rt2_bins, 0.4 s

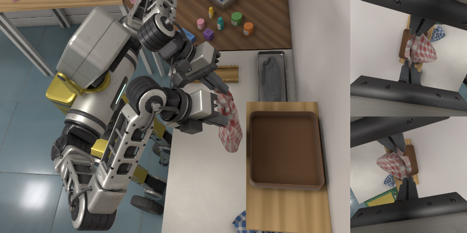R 474 -84 585, 54 30 -78, 77 20 61, 3. L 452 -3 582, 64 -2 -77, -76 -20 -62, 3. Base. Camera 592 -376 1222, -30 38 -88, 92 34 -17

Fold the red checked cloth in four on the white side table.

0 126 127 125 128 129 125 245 127 127 126 128 130 125 255 128 128 128
